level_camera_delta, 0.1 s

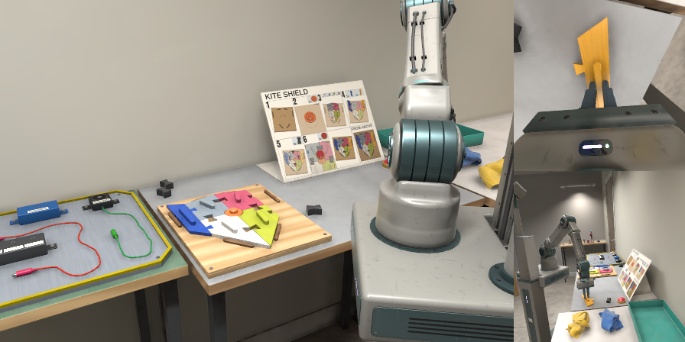R 499 547 1236, 1 100 0, 68 0 -73, 12. Base. Camera 569, -1 37 93, 100 1 0

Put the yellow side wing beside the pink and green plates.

R500493500500500500488 B500500500
